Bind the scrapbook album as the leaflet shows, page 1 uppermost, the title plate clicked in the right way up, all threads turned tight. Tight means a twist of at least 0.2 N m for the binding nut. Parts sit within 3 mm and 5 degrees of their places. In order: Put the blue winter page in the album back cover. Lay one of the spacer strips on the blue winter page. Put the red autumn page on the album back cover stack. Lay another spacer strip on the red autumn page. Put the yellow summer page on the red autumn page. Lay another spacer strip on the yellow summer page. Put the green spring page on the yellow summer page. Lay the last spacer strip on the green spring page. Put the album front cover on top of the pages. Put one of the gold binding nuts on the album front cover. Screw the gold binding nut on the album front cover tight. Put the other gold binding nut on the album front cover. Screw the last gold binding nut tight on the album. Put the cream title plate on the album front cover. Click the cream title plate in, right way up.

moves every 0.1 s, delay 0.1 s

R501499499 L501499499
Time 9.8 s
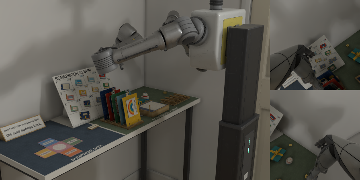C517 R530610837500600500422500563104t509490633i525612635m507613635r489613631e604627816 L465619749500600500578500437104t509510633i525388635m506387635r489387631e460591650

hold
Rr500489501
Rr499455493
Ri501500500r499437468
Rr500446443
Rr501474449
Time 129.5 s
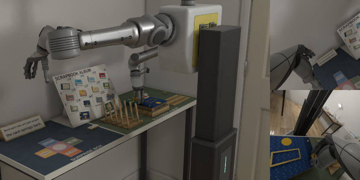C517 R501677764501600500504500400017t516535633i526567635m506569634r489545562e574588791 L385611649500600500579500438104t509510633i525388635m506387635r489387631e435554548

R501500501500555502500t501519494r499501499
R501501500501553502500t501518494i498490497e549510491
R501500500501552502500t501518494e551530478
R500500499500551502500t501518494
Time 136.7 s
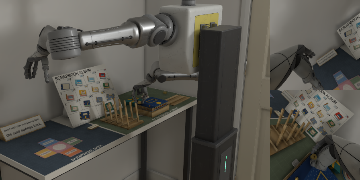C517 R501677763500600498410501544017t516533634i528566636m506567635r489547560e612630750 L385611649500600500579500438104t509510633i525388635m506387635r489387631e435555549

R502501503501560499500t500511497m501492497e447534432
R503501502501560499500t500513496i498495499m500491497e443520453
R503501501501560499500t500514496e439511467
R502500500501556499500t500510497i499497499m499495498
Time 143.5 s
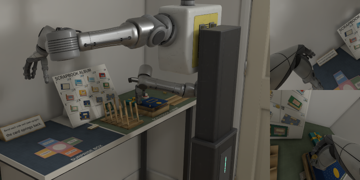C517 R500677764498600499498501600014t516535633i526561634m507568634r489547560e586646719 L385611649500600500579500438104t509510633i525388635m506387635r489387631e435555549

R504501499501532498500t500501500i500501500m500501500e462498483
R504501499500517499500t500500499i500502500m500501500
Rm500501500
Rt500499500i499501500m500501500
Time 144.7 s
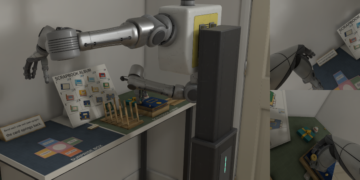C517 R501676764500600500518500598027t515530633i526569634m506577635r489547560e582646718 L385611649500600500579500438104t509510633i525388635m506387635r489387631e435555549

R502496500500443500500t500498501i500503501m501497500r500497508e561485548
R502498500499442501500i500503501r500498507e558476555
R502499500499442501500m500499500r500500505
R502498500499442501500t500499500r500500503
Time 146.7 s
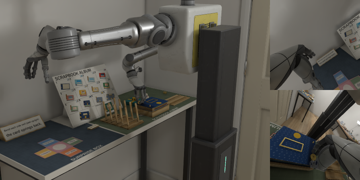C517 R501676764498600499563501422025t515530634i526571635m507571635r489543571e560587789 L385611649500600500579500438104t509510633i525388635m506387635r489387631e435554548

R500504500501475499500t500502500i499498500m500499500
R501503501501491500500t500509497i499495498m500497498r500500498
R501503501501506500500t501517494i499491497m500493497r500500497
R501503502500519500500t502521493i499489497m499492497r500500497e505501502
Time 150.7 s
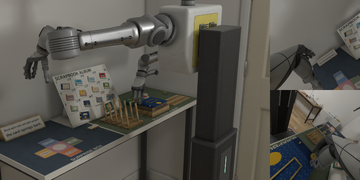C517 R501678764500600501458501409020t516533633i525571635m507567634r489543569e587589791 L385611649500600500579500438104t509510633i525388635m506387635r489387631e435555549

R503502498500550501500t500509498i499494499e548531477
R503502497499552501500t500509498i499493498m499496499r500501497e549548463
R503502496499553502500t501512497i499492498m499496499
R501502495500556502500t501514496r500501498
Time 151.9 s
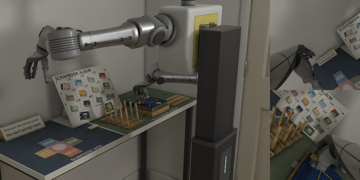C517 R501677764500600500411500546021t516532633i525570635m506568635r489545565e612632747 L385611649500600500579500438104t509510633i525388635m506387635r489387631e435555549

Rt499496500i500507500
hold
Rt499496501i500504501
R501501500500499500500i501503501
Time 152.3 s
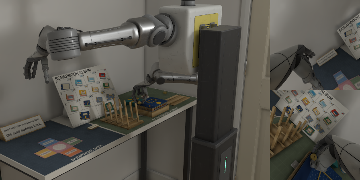C517 R501678764500600500411500546025t515531633i525575635m506569634r489545565e612632747 L385611649500600500579500438104t509510633i525388635m506387635r489387631e435555549

R501499500500490500500
R501497501500477500500t499496502m501502502r500499506
R501497501500462500500t500502501i500496500m501503502
R501498501499451500500t501504500i500494500
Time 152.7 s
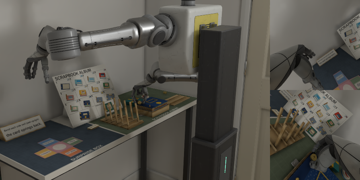C517 R501677763500600501403500524031t515527634i526577636m507571635r489544568e614622760 L385611649500600500579500438104t509510633i525388635m506387635r489387631e435555549

R502500502499454500500t501507500m500501500
R502502504499465500500i500494500
R501503502499480500500t500502500i499498500m500498500
R501503501499495500500t500508497i499495498m500494498r500500498
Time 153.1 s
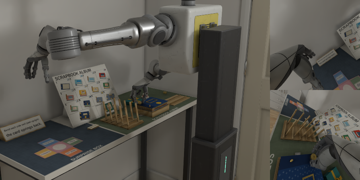C517 R501677764500600501405501469023t516533634i526571636m507572635r489544571e609604778 L385611649500600500579500438104t509510633i525388635m506387635r489387631e435555549

R501503500499509500500t501516494i499492497m499490496r500500497
R501503500499521501500t502520493i499490497m499490496r500500497
R500502499500533501500t501519493r500500497e516547454
R500502498500544501500t501519494i498490497m500494498r500500497
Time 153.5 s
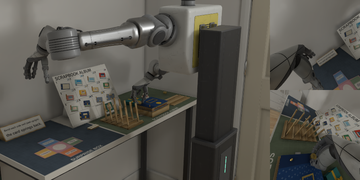C517 R501678764501600500403501478017t516535633i526569635m506567634r489544568e611607776 L385611649500600500579500438104t509510633i525388635m506387635r489387631e435555549

R500502498500550501500t501519494r500500497
R500502499501552500500t502520493r500501497
R500502501502553500500t502521493i497492498m500491497r500501497
R500502501502552500500t501518494i498495498m500491497
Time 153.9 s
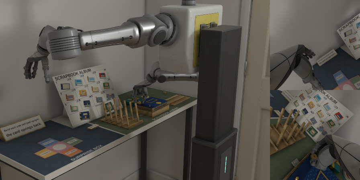C517 R501677763500600499410501543016t516535633i526566634m506569635r489544565e612631748 L385611648500600500579500438104t509510633i525388635m506387635r489387631e435555549

R500502501501545500500t500507498i499498499m500497499r500499500e462529445
R501502501501537500500t500501500i500500499m500501500r500499502
R502502501501524499500t500499500m500501500
R501502500i500499500m500502500
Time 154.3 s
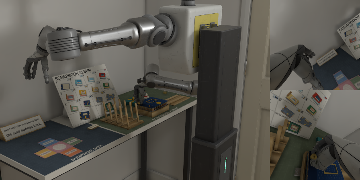C517 R501677764499600499454500589019t516533634i526568634m507568634r489544564e598644724 L385611648500600500579500438104t509510633i525388635m506387635r489387631e435555549

R501502501501503500500i499500500m500502500
R501502500t500499500i500502500m500503500
Rt500498500i500503500m500503500
Ri500503500
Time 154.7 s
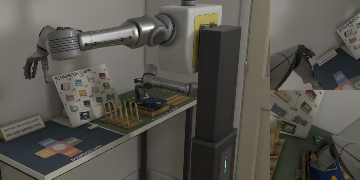C517 R501677764500600500462500592022t516532634i526569634m507571635r489544565e596645722 L385611649500600500579500438104t509510633i525388635m506387635r489387631e435555549

R501499500500493500500i500501500
R501494500500484500500t500498500
R503486504501475500500t500498500r500500501e522487533
R505477508500469501500t500497500i500502500m500501500r500500503e528479546
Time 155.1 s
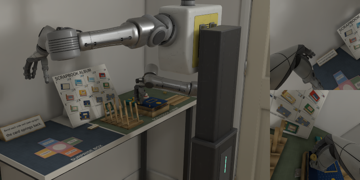C517 R501677764500600500452500588026t515530634i526571634m507573634r489544565e599644725 L385611649500600500579500438104t509510633i525388635m506387635r489387631e435555549

R510469519500476501500t499495501i500506501m500504501r500500505e524477547
R516463532500489501500t499495501m500504501
R521466544499500500500i499504501r500500503
R525473552499506500500i499502500m500502500
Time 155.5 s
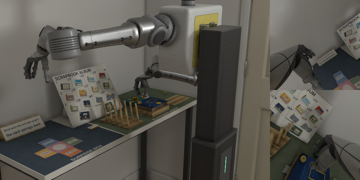C517 R506663774500600501426499568035t514525634i526576635m507576635r489544570e611633746 L385611649500600500579500438104t509510633i525388635m506387635r489387631e435555549

R528483558500509500500m500501500r500500501
R530492561500509500500r500500501
R531497563500509500500
R531499563501509500500e512482517
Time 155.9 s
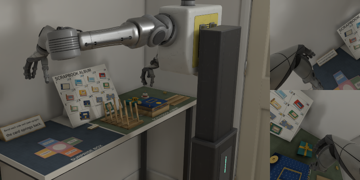C517 R517657799500600499435501576038t514524634i525577635m507578635r489543571e617625754 L385611649500600500579500438104t509510633i525388635m506387635r489387631e435555549

R531499563501509500500e509482517
R531499563501509500500e505483517
R530500563501509500500
R530501562501509500500
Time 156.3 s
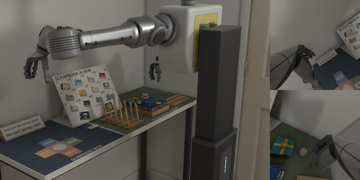C517 R530657826500600499445501584038t514524634i525577635m507578635r489543571e620618762 L385611649500600500579500438104t509510633i525388635m506387635r489387631e435555549

R529509559501508500500
R527519556501508500500
R524530550502508500500
R520539541502508500500
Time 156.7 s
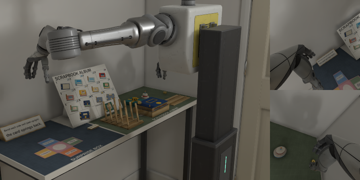C517 R542662852500600499456501590038t514524634i525578635m507578635r489543571e615614767 L385611649500600500579500438104t509510633i525388635m506387635r489387631e435555549

R514540527501505499500
R508535515501503499500
R503527506
R501519500
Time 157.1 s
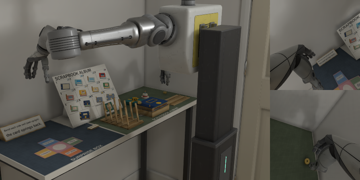C517 R548678863500600499462501593038t514524634i525578635m507578635r489543571e608617768 L385611649500600500579500438104t509510633i525388635m506387635r489387631e435555549

R500509498
R500503498501500500500
hold
hold
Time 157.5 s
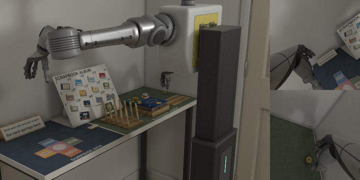C517 R548682863500600500462500593038t514524634i525578635m507578635r489543571e607618768 L385611649500600500579500438104t509510633i525388635m506387635r489387631e435555549

R500504499
R500510499
R500515499
R500517499
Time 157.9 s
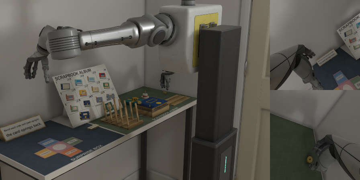C517 R547685863500600500462500593038t514524634i525578635m507578635r489543571e605619767 L385611649500600500579500438104t509510633i525388635m506387635r489387631e435555549

R500516499
R500512499
R500506499
hold
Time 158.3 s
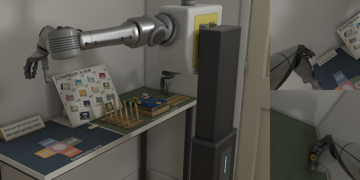C517 R547691863500600500462500593038t514524634i525578635m507578635r489543571e602620767 L385611649500600500579500438104t509510633i525388635m506387635r489387631e435555549

hold
Rt501503500i500499500m500498500
Rt501506500i500496500m500495500
R501500500t501506500i500492500m500495500
Rt501505500i500491500m500495500
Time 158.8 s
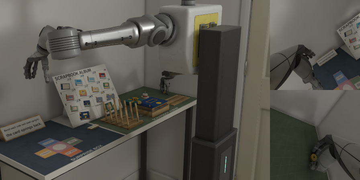C517 R547692863500600500462500593032t515527634i525575635m507575635r489543571e602620767 L385611649500600500579500438104t509510633i525388635m506387635r489387631e435555549

Rt501505500i500496500m500495500
R500500499t500503500m500498500
Rt501507498i500498499m500497499r500500499
Rt501515496i499493499m500494498r500500497
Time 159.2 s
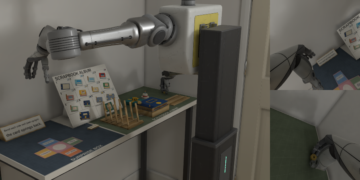C517 R547691863500600500462500593023t515531635i525569635m507570635r489543571e602620767 L385611649500600500579500438104t509510633i525388635m506387635r489387631e435555549

Rt502522493i499489497m500490496
Rt502521493m500490496r500500497
Rt502521493i498489496m499490496r500500497
Rt502521493m499490496r500500497
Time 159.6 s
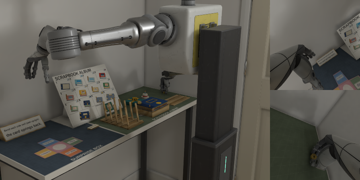C517 R547692863500600500462500593018t516534634i526568635m507568635r489544568e602620767 L385611649500600500579500438104t509510633i525388635m506387635r489387631e435555549

Rt502521493r500500497
Rt502521493r500501497
Rt501517494i499490497m500493497r500501497
R501499500t501514496i499492498m500494498r500501497
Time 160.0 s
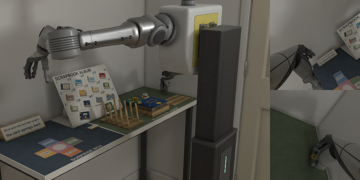C517 R547692863500600500462500593017t516534634i525568635m506567635r489544564e602620767 L385611649500600500579500438104t509510633i525388635m506387635r489387631e435555549

R501494500t500514496r500501497
R501486499t500514496
R501477499t500514496r500501499
R501470499500499500500t500513496m500494498r500501499
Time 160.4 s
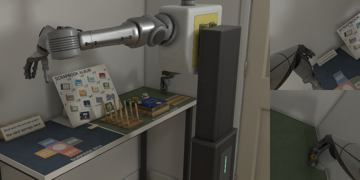C517 R547689863500600500462500593018t516534634i525568635m506568635r489545561e603620767 L385611649500600500579500438104t509510633i525388635m506387635r489387631e435555549

R500466495500492500500t500512497m500495498
R498465489500484500500t500513496
R496464482500472500500t500514496m500494498e535469514
R493464475500461500500t500516495i499491497m500493497
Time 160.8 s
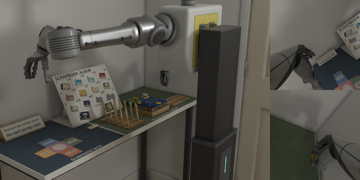C517 R547676861500600501452500588018t516534634i525568635m506568635r489546560e612615768 L385611649500600500579500438104t509510633i525388635m506387635r489387631e435555549

R493465470499454500500t500517495
R492467467498452501500t500516495e519453522
R491473464498451501500t500516495e507466517
R489482460499451501500t500516495
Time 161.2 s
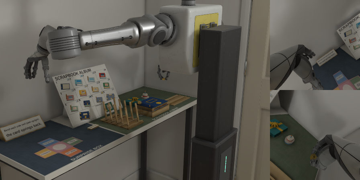C517 R543662849501600501409500543018t516534634i526567635m506567635r489546560e625596776 L385611649500600500579500438104t509510633i525388635m506387635r489387631e435555549

R487490456499451500500t500516495
R487495453498451500500t500516495
R487498451498452500500t500516495
R486499451498452500500t500516495
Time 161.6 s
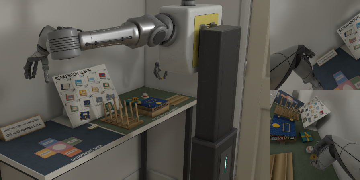C517 R538657831500600502404501472018t516534634i526567635m506567635r489546560e623591781 L385611649500600500579500438104t509510633i525388635m506387635r489387631e435555549

R486499451499451500500t500516495
R486499451499451500500t500516495
R487499451499452499500t500516495
R486499451499452499500t500516495m500494498
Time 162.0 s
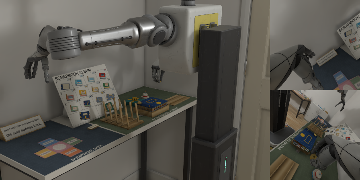C517 R532657808500600501453501412018t516534634i526567635m506567635r489546560e610593785 L385611649500600500579500438104t509510633i525388635m506387635r489387631e435555549

R486499452499451499500t500516495
R486499451499451499500t500516495e462501508
R486499451499451500500t500516495e461488513
R486499452499452500500t500516495e457479516
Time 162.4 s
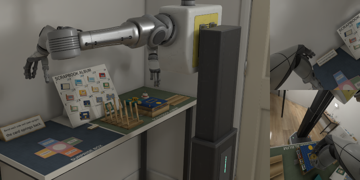C517 R526657790500600501514501401018t516534634i526567635m507568635r489546560e600594787 L385611649500600500579500438104t509510633i525388635m506387635r489387631e435555549

R487502453499452499500t500515495e451476515
R488507454500452499500t500515495e446479511
R489513457500452500500t500515496e444485505
R490518461499453500500t500516495e443492498
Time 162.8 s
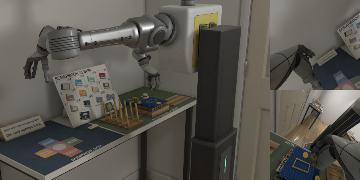C517 R520660767500600501581501442018t516534634i526567635m507568635r489546560e575584793 L385611649500600500579500438104t509510633i525388635m506387635r489387631e435555549

R492520466499458499500t500517495i498491497m500493497e447495494
R494521472500464500500t500517495e457503490
R496519482500476500500t500516495
R499516490500488500500t500516495m500494498
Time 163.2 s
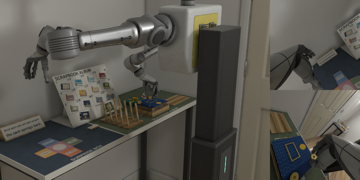C517 R516669754500600500600500497018t516534634i525567635m507567635r489546560e558585790 L385611649500600500579500438104t509510633i525388635m506387635r489387631e435554549

R501511497t500516495
R502507500500499501500t499513496i499492498m500495498
R502504500t499510497i499493498m500496498
Rt499510497
